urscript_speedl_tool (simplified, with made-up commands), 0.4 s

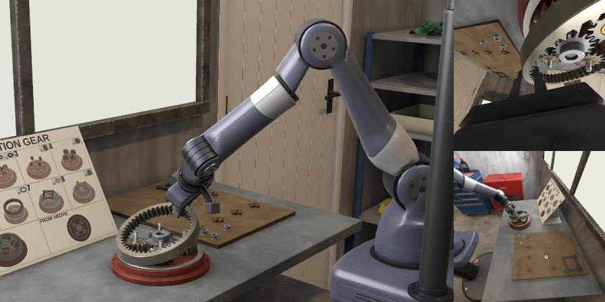R -95 553 1597, -23 75 62, -62 39 -69, 19. Base. Camera 673, 1 25 97, 100 -2 0

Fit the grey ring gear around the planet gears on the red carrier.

speedl(in_tool([0.019, 0.002, 0.027, -0.16, 0.00, 0.11]), a=5)
rq_move(254)
set_base([0.000, 0.000, 0.000])
